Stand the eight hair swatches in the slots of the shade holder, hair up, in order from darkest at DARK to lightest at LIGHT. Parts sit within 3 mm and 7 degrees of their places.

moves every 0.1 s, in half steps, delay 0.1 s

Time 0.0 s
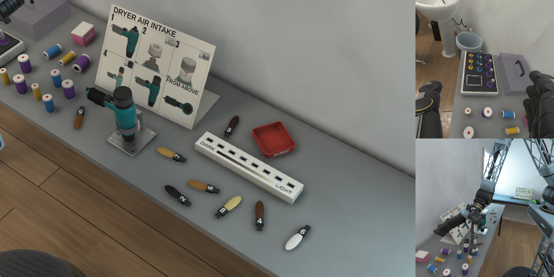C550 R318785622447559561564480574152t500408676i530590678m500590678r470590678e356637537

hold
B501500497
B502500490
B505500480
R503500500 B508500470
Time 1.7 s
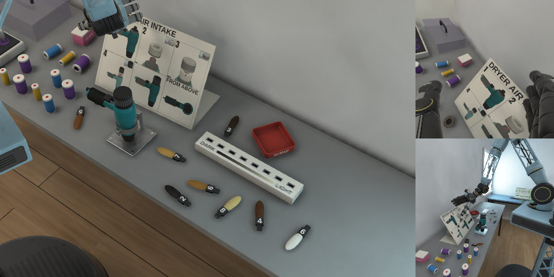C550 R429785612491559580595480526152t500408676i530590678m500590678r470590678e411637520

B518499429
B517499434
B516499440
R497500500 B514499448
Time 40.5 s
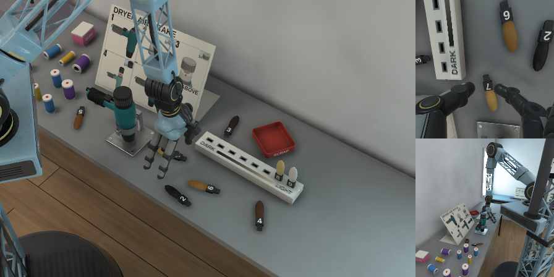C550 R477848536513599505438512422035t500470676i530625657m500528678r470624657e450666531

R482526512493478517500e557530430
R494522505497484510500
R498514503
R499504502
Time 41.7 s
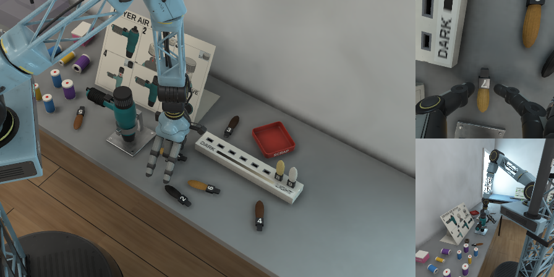C550 R473859539500600499459499409033t500470676i530625657m500527678r470624657e464676519

R500510500t500501500i500500501m500499500r500501500e504510505
R500506500t500503499i500499501m500497499r500499500e504506501
Rt500504499i500494505m500495499r500494505
Rt500500501i500502498m500502501r500502498
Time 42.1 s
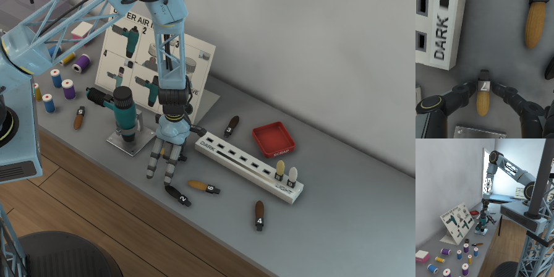C550 R473861539500600499459499409028t500473675i530622659m500524677r470622659e465678520

Rm500503501
Rt500499501m500502501
Rt500503501m500496501
Rt500504500m500496500
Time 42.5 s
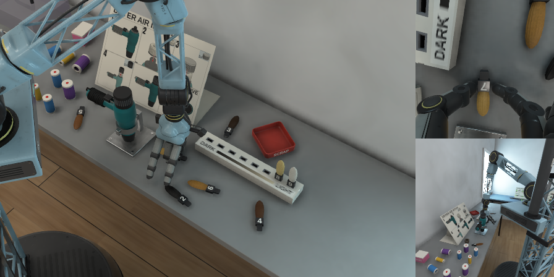C550 R473861539500600499459499409027t500473676i530623658m500524678r470624657e465678520

R498504499t500504500m500496500
Rt500505500m500497500
Rt500502499i500499501m500496499r500499501
Rt500504498i500495504m500492497r500496504
Ri500493506r500493506
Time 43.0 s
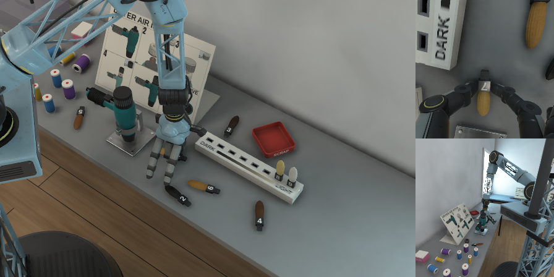C550 R474861539500600500459500409021t500476676i530624657m500520678r470624657e464678520

Rt500505499i500492506r500492506
Ri500492506m500494498r500492506
Ri500492506r500492506
Ri500492505r500492505
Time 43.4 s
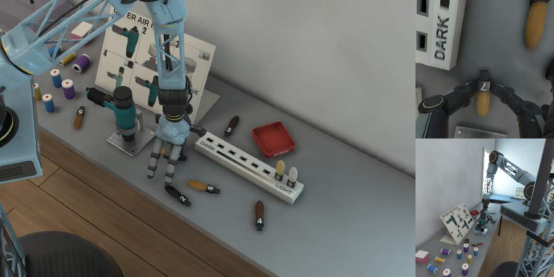C550 R474861539500600499459499409020t500475675i530616664m500519677r470616663e464678520

Ri500492505r500492505
Ri500492505r500492505
R498502499
R498500499i500494504r500494504
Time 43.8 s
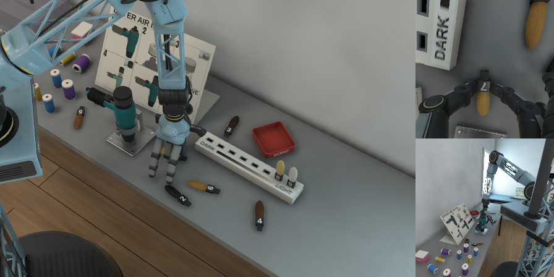C550 R474861539500600500459500409020t500476676i530607670m500519677r470607669e464678520

R498494499e507498480
R498486499e508492469
R501480498500504500500
R501478498500514500500
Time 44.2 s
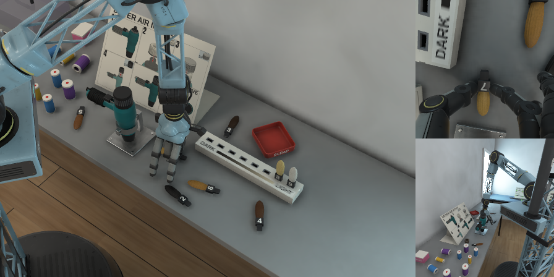C550 R473859539500600499459499409019t500476676i530601673m500519677r470602673e465677517

R508472496503530500500
R514460490507548497500
R523452485514564498500
R528454481520574497500
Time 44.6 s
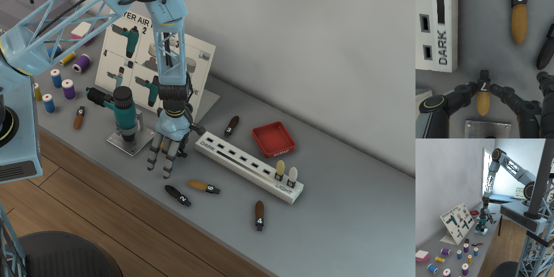C550 R475852538501600502438502422019t500476676i530601674m500519677r470601673e462669511

R535466476524578497500
R537476475527578497500
R539488474527578500500
R540498475530578502500
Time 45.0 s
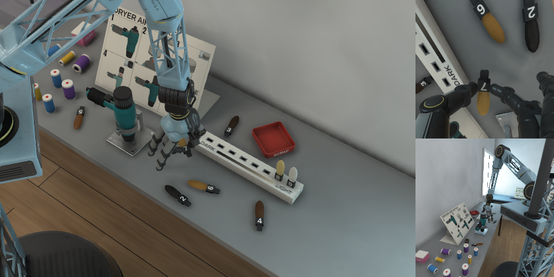C550 R481846534507599515409512461019t500476676i530601674m500519677r470601673e460665506

R539510474533576506500
R535520476534574507500e541536409
R531526478532572510500e541546404
R526530484529568511500e540550410
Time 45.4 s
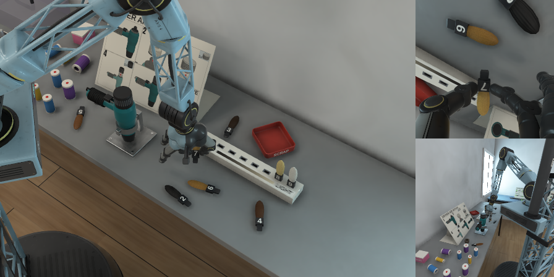C550 R490848529517594531403509523019t500476676i530601674m500519677r470601673e468671487

R520528490523556512500e531546426
R511524495516538509500e522538452
R504516501508520506500e513524475
Re505510489
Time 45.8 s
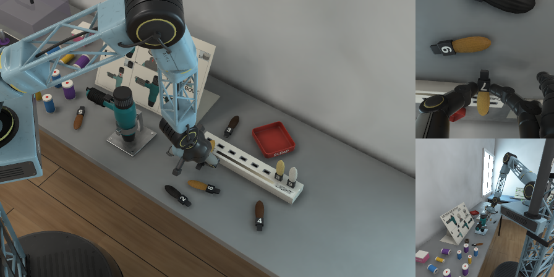C550 R494853527522590537417497556019t500476676i530601674m500519677r470601673e473678477

hold
Rt500506498i500499500m500495499r500499500
hold
R498502499503500500500
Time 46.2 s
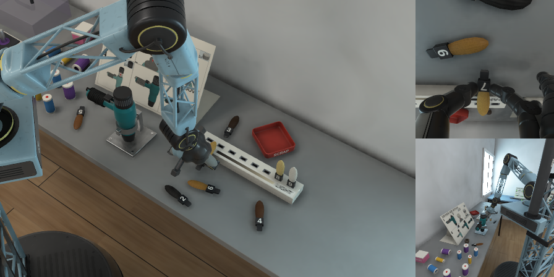C550 R494853527522590537418496557019t500476676i530601674m500519677r470601673e473678476

R498510499
R498520499
R499524502
R499520502501500498500
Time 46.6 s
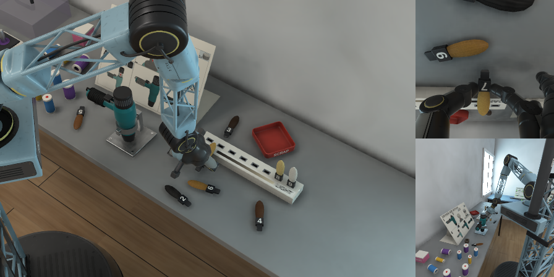C550 R494855527522590538418495557020t500477676i530600674m500520678r470600674e474680475

R499514502t500504499m500493498
R500512503499500502500
R506506509486500510500
R509502511474500519500
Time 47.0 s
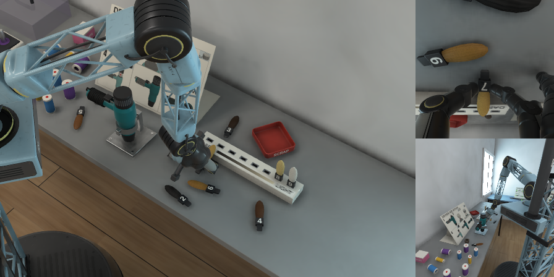C550 R494859528522590539418495557019t500477676i530600674m500520678r470600673e476684476

R513498519461498526500
R513498519455498532500
R515494520452500532500
R512496521452500532500e484516619
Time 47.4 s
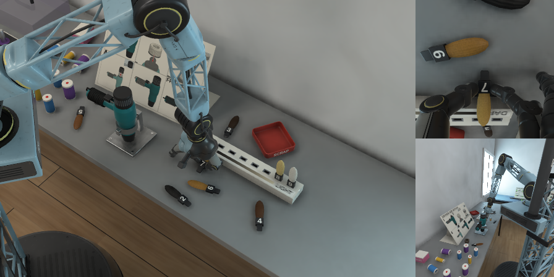C550 R496859530504599514418495557020t500477676i530600674m500520678r470600673e471680499

R510498520452500532500e490536613
R510498520451498534500e495554603
R512500518451498534500e500572596
R511500515454500533500e503584588
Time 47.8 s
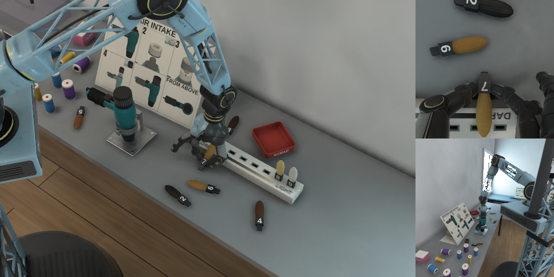C550 R497859532484598486419495558020t500477676i530600674m500520678r470600673e471685514

R510502514457500529500e505590575
R506502512464498523500e502580558
Re500550537
R499498502491500506500
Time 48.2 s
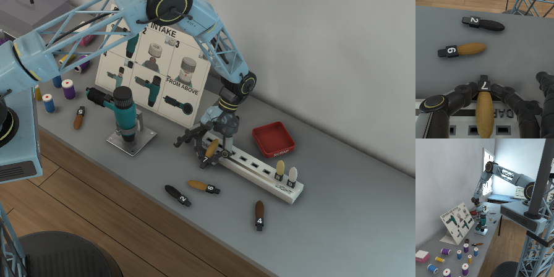C550 R499859534465584458419496559020t500477676i530600674m500520678r470600673e472703529

R496492495
R496486492500500500500
R498478489502500497500
R506470485507500493500
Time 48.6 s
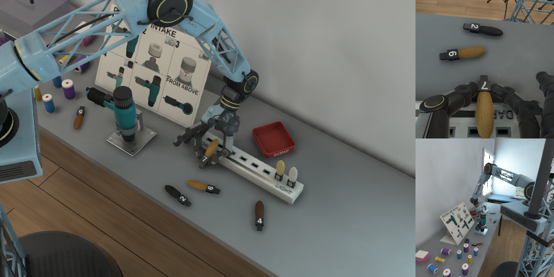C550 R498857534464583457419496559020t500477676i530600674m500520678r470600673e471702530

R522458476516500484500
R539446469526500477500
R558444468536500467500
R572452468542500461500
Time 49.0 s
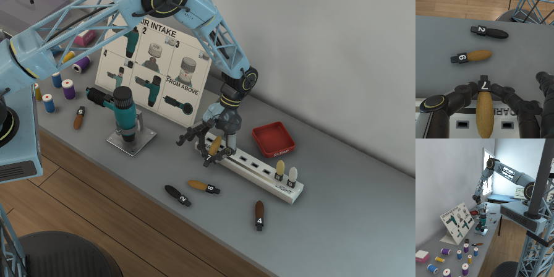C550 R503850530473590466419498558020t500477676i530600674m500520678r470600673e470689522

R584464469545500458500
R588474470546498459500
R585486475542498461500
R580496478540498465500
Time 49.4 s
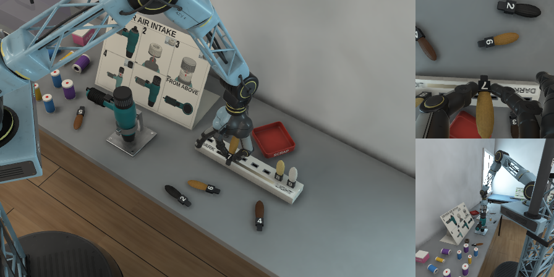C550 R519842525499600494419503558020t500477676i530600674m500520678r470600673e468674501

R576504483537500465500
R574508479536500467500
R567510482533500472500
R551514487524498480500
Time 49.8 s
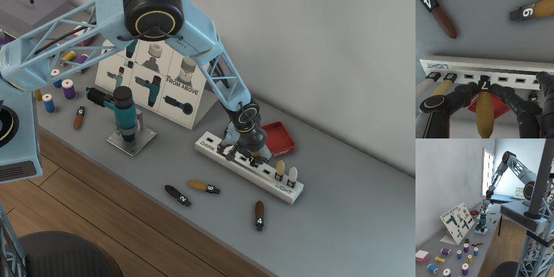C550 R535842521522596519420507559020t500477676i530600674m500520678r470600673e471675479

R533514494515498486500
R516510502507500493500
hold
hold
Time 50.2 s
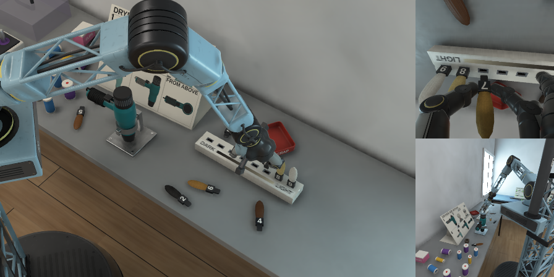C550 R543844520531590530420508559020t500477676i530600674m500520678r470600673e474682465

hold
Rm500492497
R497504498504502498500t500508497i500501500m500487495
R496508495508504499500t500511496i500499501m500482493r500499501
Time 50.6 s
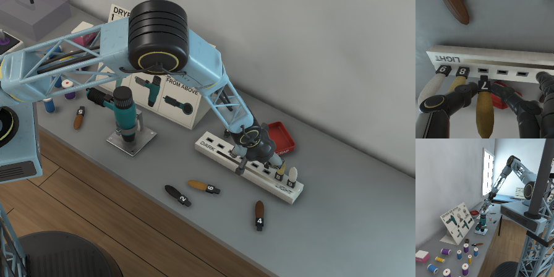C550 R543844520532590530420508560020t500477676i530600674m500519678r470600673e474682465

R494510491511504498500i500497502r500497502
R500510490510504497500t500511496i500495502r500496502
R500508493508502499500r500496502
R503510495506500502500i500497501r500497501
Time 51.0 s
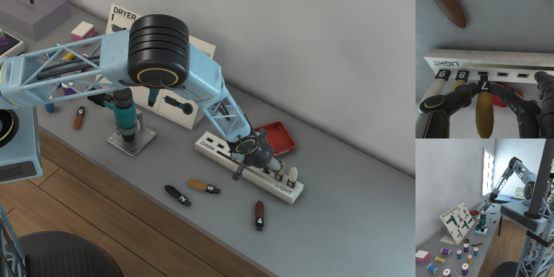C550 R543846519534587535422506563018t500477675i530597675m500519678r470597675e475685458

R505508493
R503508495505498503500
R500508500
R502510497504500505500
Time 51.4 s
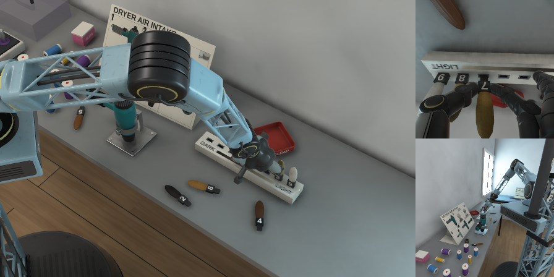C550 R543848518532587538422502562018t500477675i530595676m500519678r470595676e475689451

R503510500499500509500
R504512501496500512500
R504512501495500514500
R503512500496500512500
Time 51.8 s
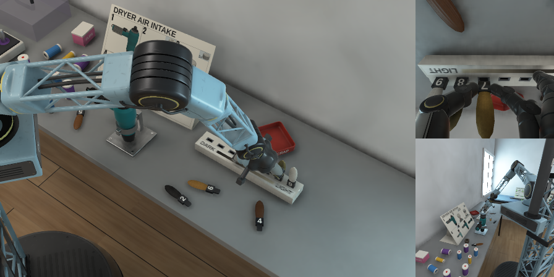C550 R544850518527589537422498562018t500477675i530595676m500519678r470595676e476693449

R500500500501500498500
hold
R498500499
hold
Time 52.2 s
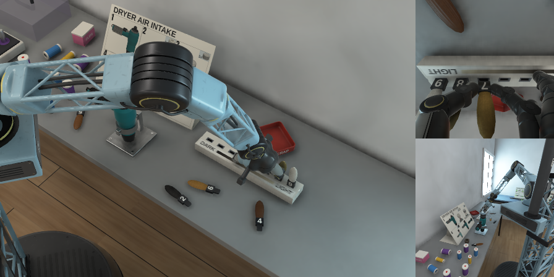C550 R544850518526589537421498562018t500478675i530595676m500519678r470595676e476693449

hold
hold
Rt500509497m500485494
Rt500504499m500493498
Rt500499500m500500501
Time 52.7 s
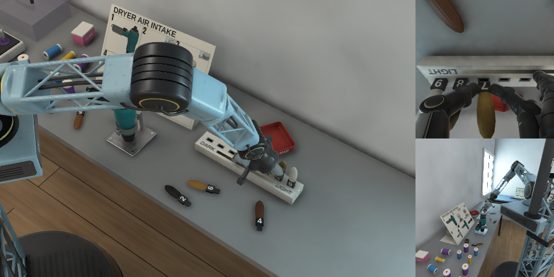C550 R544850518526589537421497562018t500477675i530595676m500519678r470595676e476693448

Rm500501500
Rt500499500
Rt500498500m500500499
Rt500497500m500501499
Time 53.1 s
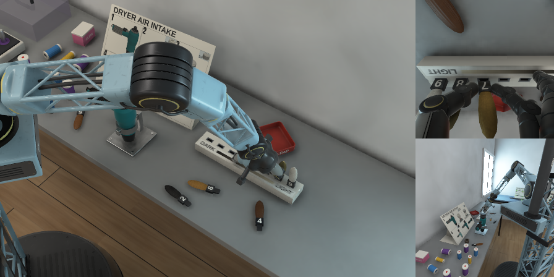C550 R544850518526589537421497562021t500477675i530595676m500521679r470595676e476693449

hold
Rt500497500
R498500499t500496501
R495500497
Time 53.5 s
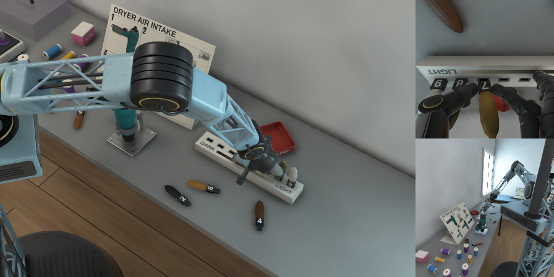C550 R544850518526589537422497562023t500476674i530595676m500523678r470595676e476693449

R492500494t500496501
R491500491
R491494489
R489488487i500514493m500503500r500514493
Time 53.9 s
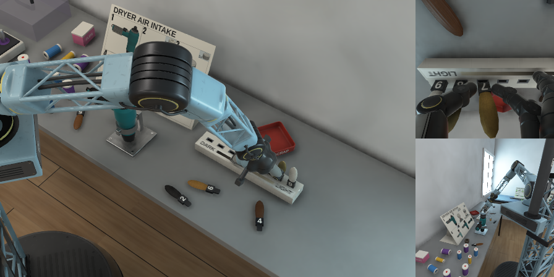C550 R542850517526589537422497562026t500473675i530595676m500523678r470595676e475692447

R489484487498494496500t500497500i500520489m500505500r500520489
R489484492495486494500i500520488r500520488
R481476492489468487500i500516489r500516489
R469466488484452484500i500511491r500512491
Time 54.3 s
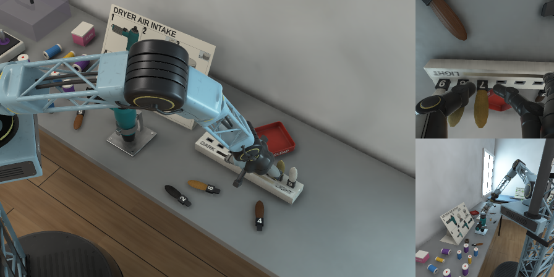C550 R540847514527589537419500559032t500471675i530612667m500526678r470612667e474689446

R457460484474440489500i500508493m500501500
R448460487465434497500r500504496
R444466492461432506500i500503497
R441474490462430512500i500503497r500502498e491472523
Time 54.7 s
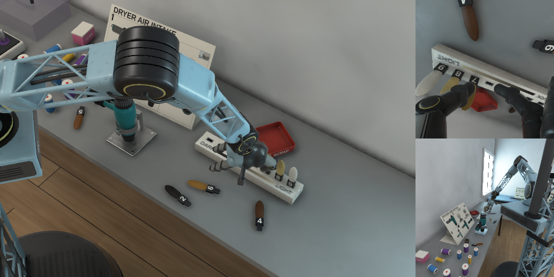C550 R532840512521593531403514522034t500470675i530620661m500528678r470623659e470680447

R440482487466428513500i500503497e495484514
R434490489471426509500i500503497r500503497e497492505
R428502490479424505500i500503497r500505496e498498499
R428514490484422501500i500503497e501512478
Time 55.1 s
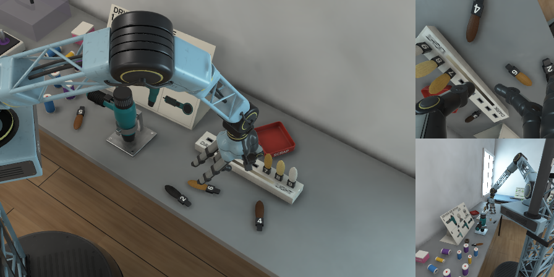C550 R520836509504599514405508469035t500470675i530618663m500528678r470621660e468676449

R431532493488422499500r500504496e508524481
R437546495490424497500i500505496r500501499e514526500
R447560499488432499500e525530527
R460566504488442499500e530546527
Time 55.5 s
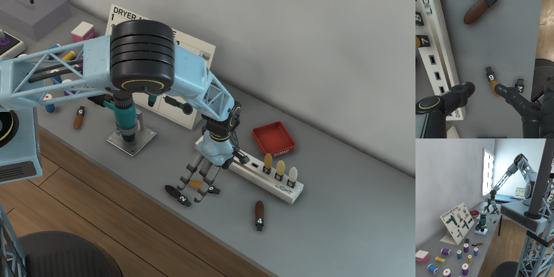C550 R504843507500600505441504420035t500470675i530617664m500528678r470625656e470680449

R477558501490460500500i500505496e527554500
R490540500496478499500i500504496e518556471
R498518499498492499500e509538470
Ri500504496
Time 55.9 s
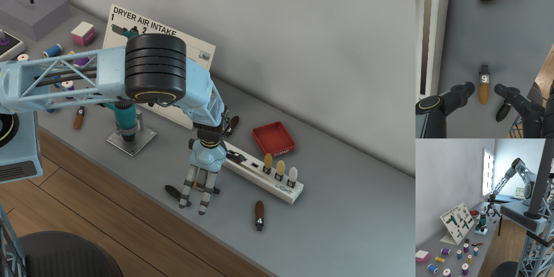C550 R500853507499600499462499407035t500470675i530621660m500528678r470625657e474689447

R502500501500500500500i500503497
hold
hold
R498510499i500505496m500499500
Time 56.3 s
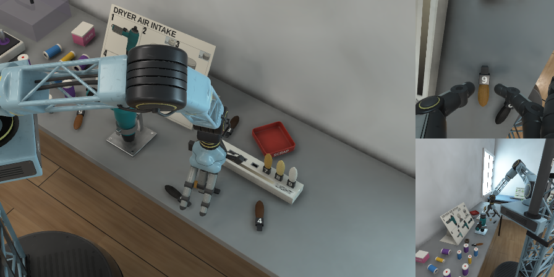C550 R500854507499600499463499407035t500470675i530620661m500528678r470625657e474691445

R496520499t500503500i500503497m500495499r500496503
R497526500t500500501i500505496m500499500r500499500
R500524500t500501500i500502498m500498500r500499500
R500520500t500504499i500496503m500494499r500496503
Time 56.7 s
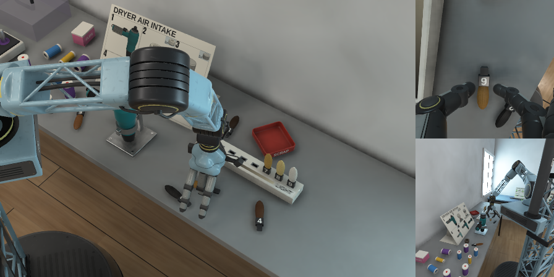C550 R500857507499600499463499407031t500471675i530623659m500525677r470622659e475693446

R498514499t500501500i500501499m500501500r500502499
R500510500t500503499i500499501m500497499r500501500
R500506500t500500501i500503497m500502501r500503497
R500504500r500501499
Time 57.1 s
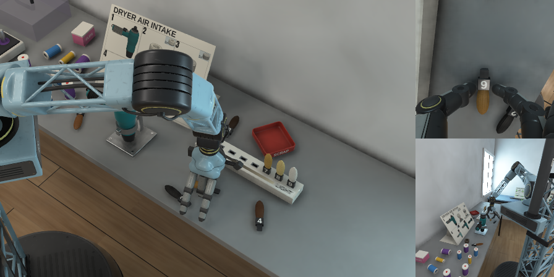C550 R500861507499600499463499407027t500473675i530623658m500524677r470624658e477696447

hold
hold
Rt500501500m500499500
Rt500504500m500495500
hold
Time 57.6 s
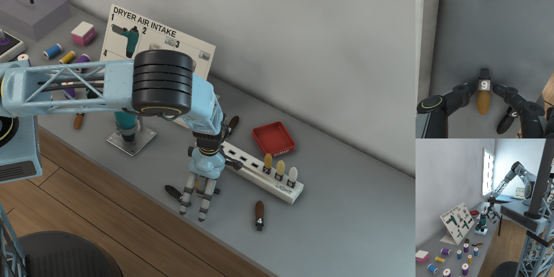C550 R500861507500600500463499407028t500473676i530624657m500525678r470625657e477695447

Rt500504500m500495500
Rt500504500
Rt500500501m500499500
Rt500503499i500498502m500495498r500497502
Rt500504498i500495504m500492497r500493506
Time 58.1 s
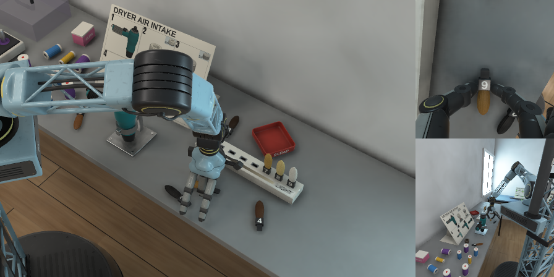C550 R500861507500600500463500407022t500476676i530624657m500521678r470625657e477695447

Ri500493506r500493506
Rt500505499i500492506r500492506
Ri500492506r500492506
Ri500492506r500492506
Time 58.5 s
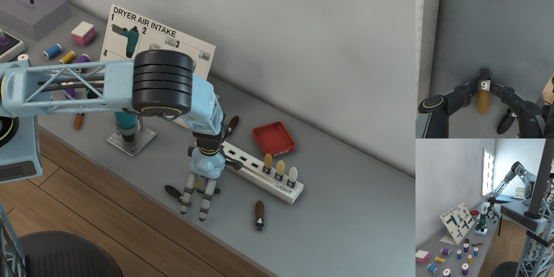C550 R500861507500600500463500407020t500476675i530618662m500519677r470618663e477696447

Ri500492505r500492505
Ri500492505r500492505
R500502497i500492505r500492505
R500498497r500493504
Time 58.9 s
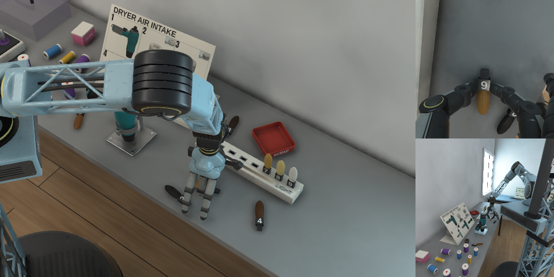C550 R500861507500600500463500407020t500476676i530608669m500519677r470607670e477695447

R500494497i500495503r500494503
R500486500t500505498i500495503
R499476502500502500500
R502470501500508500500
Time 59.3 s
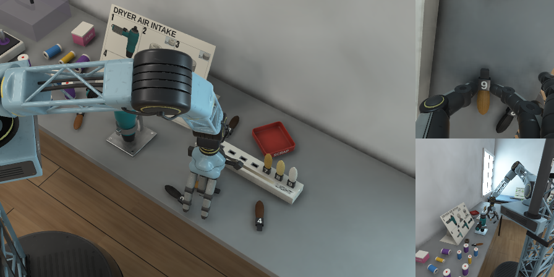C550 R500859507500600499463499407019t500476676i530602672m500519677r470600673e476694447

R507456505500524500500e486470492
R512438511500542500500e480456498
R514424518500558500500e475444504
R515422523502570501500
